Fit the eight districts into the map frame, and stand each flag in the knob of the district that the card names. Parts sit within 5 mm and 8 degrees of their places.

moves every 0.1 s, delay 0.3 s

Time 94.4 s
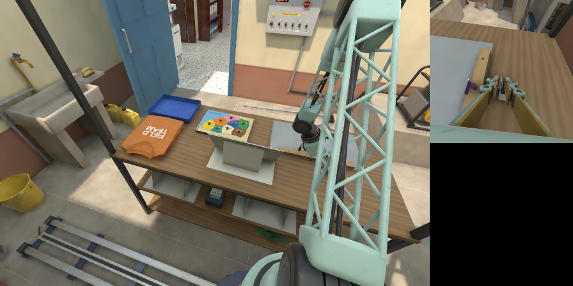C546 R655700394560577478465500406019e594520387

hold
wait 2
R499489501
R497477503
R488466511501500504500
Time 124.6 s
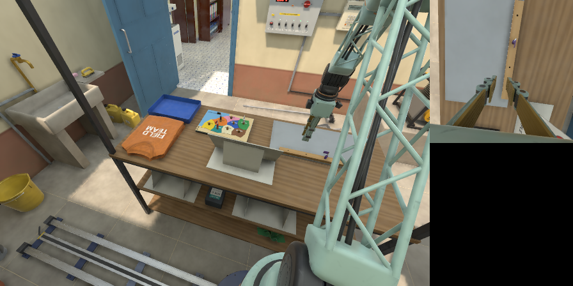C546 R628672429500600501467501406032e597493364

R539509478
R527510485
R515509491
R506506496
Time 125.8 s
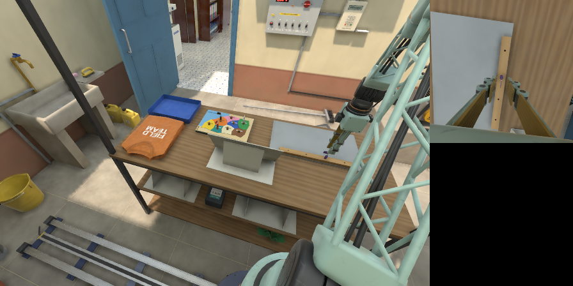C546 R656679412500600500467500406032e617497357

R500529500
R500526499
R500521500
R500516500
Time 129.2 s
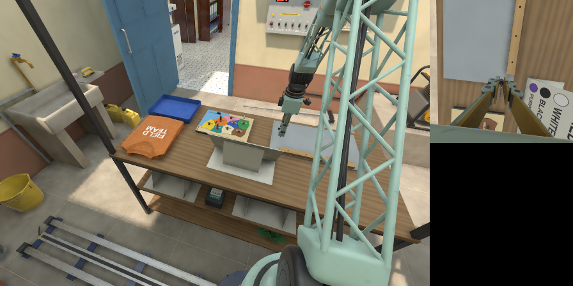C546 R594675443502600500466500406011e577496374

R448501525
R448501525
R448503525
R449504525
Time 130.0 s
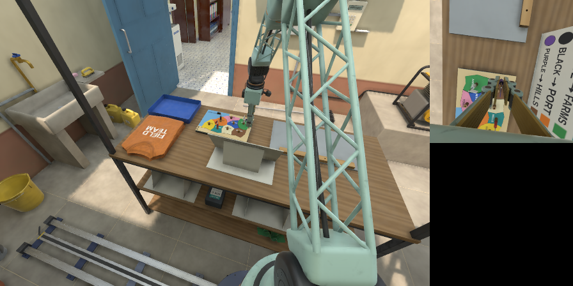C546 R551676465502600499466500406011e550504385

R494506504
R499502501501500501500
R501500499
hold
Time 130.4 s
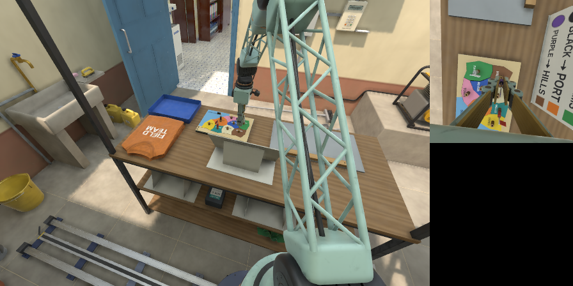C546 R540680470501600499465500406011e542510389

hold
hold
hold
R500507500
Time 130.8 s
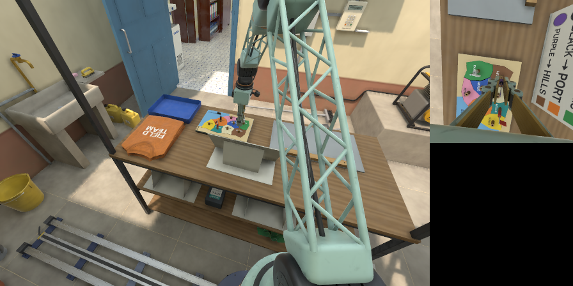C546 R541680470500600500465500406011e542510389

R500513500
R500514500
R500509500
R500506500
R500507500
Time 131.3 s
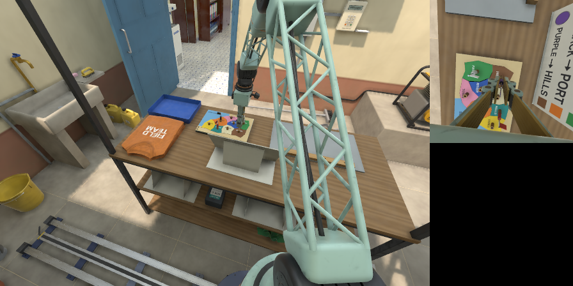C546 R541683470500600500465500406011e542511390

R500508500
R500508500
R500508500
R500506500
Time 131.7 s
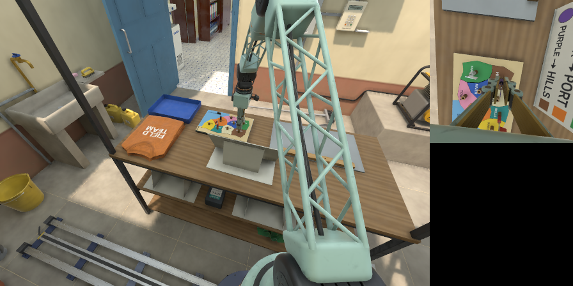C546 R541686470500600500465500406011e542513391

R500504500
hold
hold
R500501500500500500514
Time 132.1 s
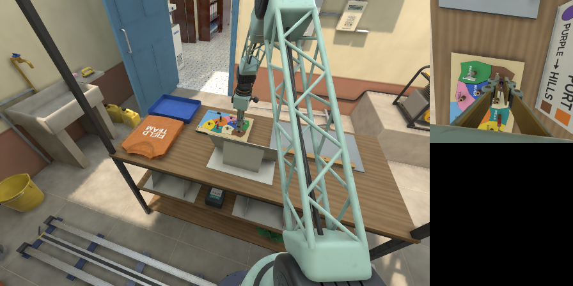C546 R541689470500600500465500406011e542516393

hold
hold
R500501500
hold
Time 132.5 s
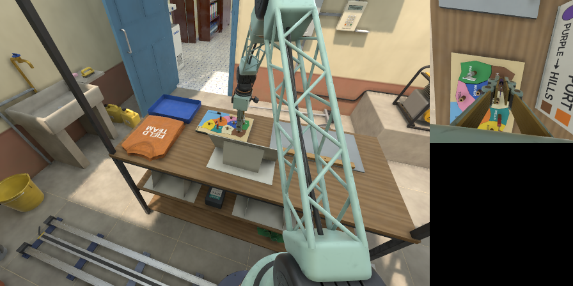C546 R541689470500600500465500406012e542516393

hold
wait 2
R500491500
R500481500
R500467500
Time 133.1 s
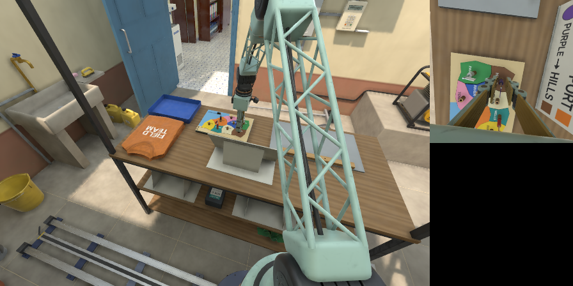C546 R541690470500600500465500406026e542516393

R500459500
R500452500
R500450499
R500456500
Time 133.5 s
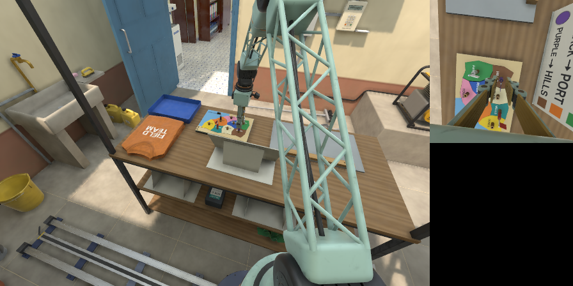C546 R541680470500600501465501406026e542511389

R500463501
R500474500
R500484500
R500494500
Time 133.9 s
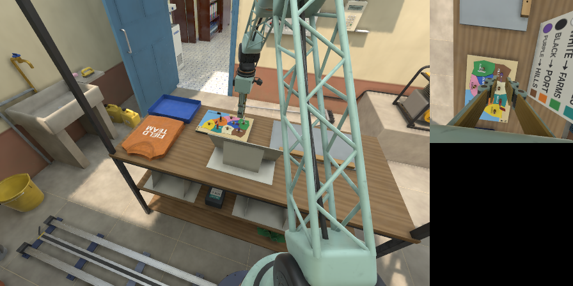C546 R541661470500600501465501406026e542499381

hold
hold
R500500500
hold
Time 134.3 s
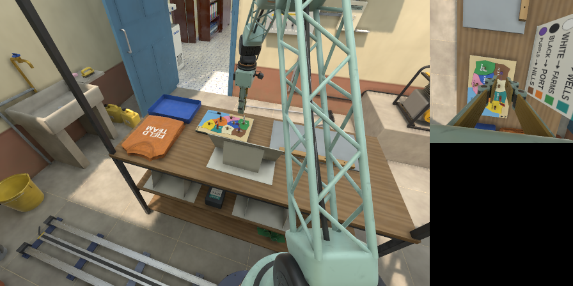C546 R541655470500600501465501406026e542495378

hold
hold
hold
hold
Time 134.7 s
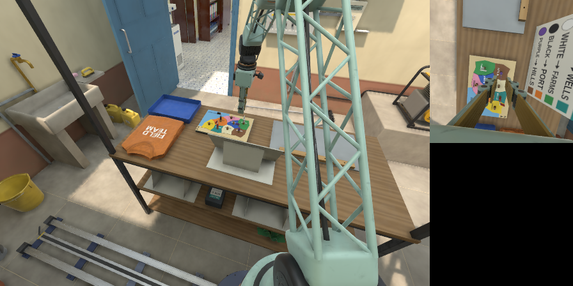C546 R541655470500600500465500406026e542496378

hold
hold
hold
hold
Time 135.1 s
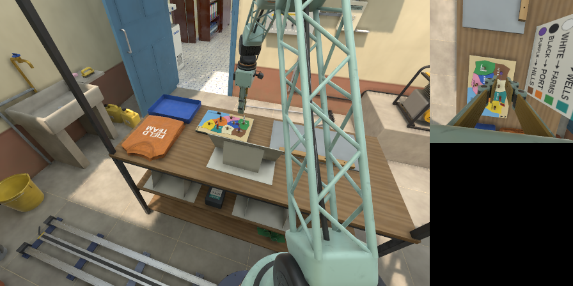C546 R541655470500600500465500406026e542496378

done
